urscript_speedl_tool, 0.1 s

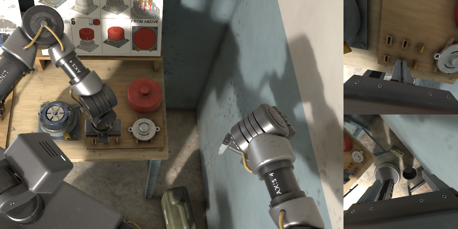R 276 869 291, 0 100 0, 89 0 -45, 110. L -106 1182 459, 1 100 0, 100 -1 6, 3. Camera 1210, 9 90 43, 99 -10 0

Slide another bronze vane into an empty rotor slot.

speedl(in_tool([0.000, 0.000, 0.000, 0.00, 0.00, 0.00]), a=5) # right
rq_move(0) # right
speedl(in_tool([0.001, 0.001, -0.004, 0.00, 0.00, 0.00]), a=5) # left
rq_move(255) # left
